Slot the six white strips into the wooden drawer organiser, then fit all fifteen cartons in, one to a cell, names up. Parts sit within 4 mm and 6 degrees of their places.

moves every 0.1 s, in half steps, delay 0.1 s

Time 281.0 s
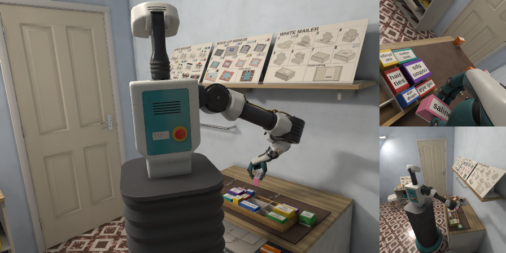C512 R580644580492600506406491532024t515527624i524566625m507566625r490543556l478542551e590564503

R502498474500456500500
R504496474500458500500
R501496482500472500500
hold
R499496496
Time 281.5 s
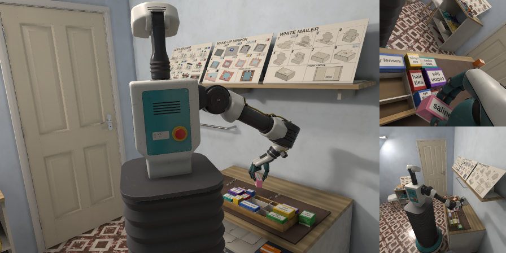C512 R580644576490599504401490505024t515527624i524566625m507566625r490543556l478542551e587567506

hold
hold
R500496490500484500500
R503496478500468502500
R505496470500458502500
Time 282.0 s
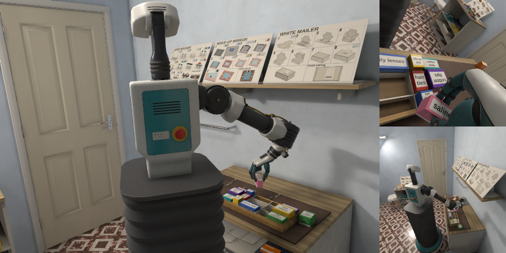C512 R581644574490599503401490496024t515527624i524566625m507566625r490543556l478542551e586569508

R505496466500456500500
R505496464500456500500
R506498462500456500500
R506496462498456502500
R506496462498456500500
